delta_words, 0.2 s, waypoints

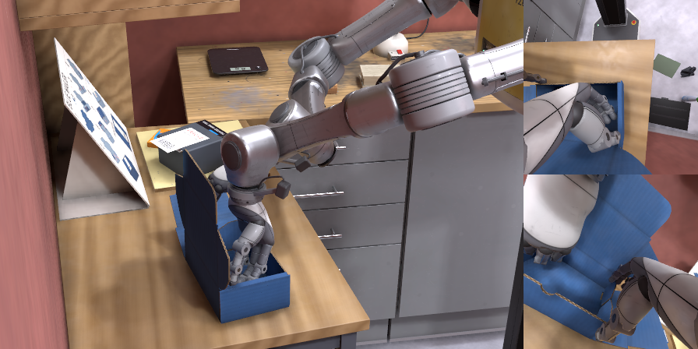R -75 843 1364, -16 98 -6, -92 -17 -34, 92, tips 10 -3 133, 25 103 135, 7 108 133, -11 104 132. L -45 842 1177, -37 75 -56, -41 -67 -63, 22, tips 15 -30 133, 24 -68 135, 7 -69 134, -11 -65 131. Base. Camera 911, 0 47 88, 100 1 0

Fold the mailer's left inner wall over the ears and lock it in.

R down 8 away 1 tipaway 1 tipright 2 close 1t500499500i500503500m499495503r500502500 L left 1 near 4 tipaway 3 tipright 2 open 2t500501501i501497501m500498501r500494500 B500500500
